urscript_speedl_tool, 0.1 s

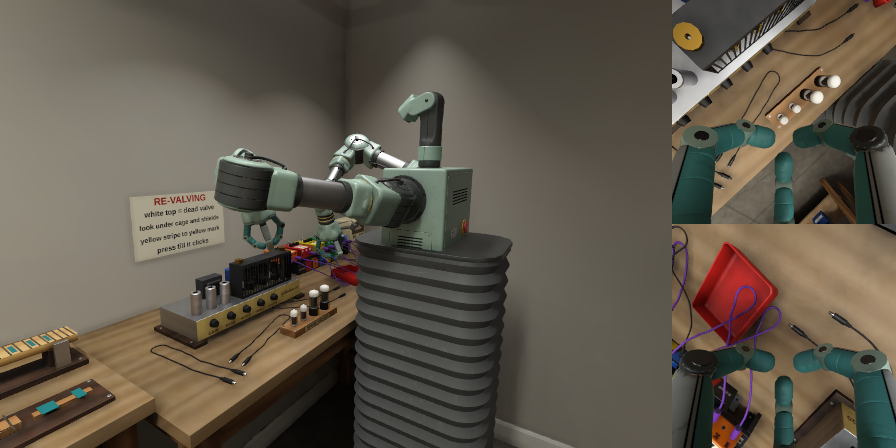R -2 350 1284, 19 94 29, -53 35 -77, 20, tips 0 -18 132, 16 9 132, -15 9 133. L -182 241 975, 23 94 25, 62 -34 71, 20, tips 0 18 133, 15 -9 133, -15 -9 133. Base. Camera 482, 0 17 98, 100 -1 0

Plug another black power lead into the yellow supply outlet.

speedl(in_tool([-0.005, -0.066, 0.089, 0.00, 0.00, 0.00]), a=5) # right
rq_move(219) # right
set_thumb([0.000, 0.000, 0.000]) # right
set_index([0.000, 0.000, 0.000]) # right
set_middle([0.000, 0.000, 0.000]) # right
speedl(in_tool([-0.027, -0.108, 0.026, -0.01, -0.22, 0.61]), a=5) # left
rq_move(219) # left
set_thumb([0.000, 0.000, 0.000]) # left
set_index([0.000, 0.000, 0.000]) # left
set_middle([0.000, 0.000, 0.000]) # left
set_base([0.000, 0.000, 0.00])
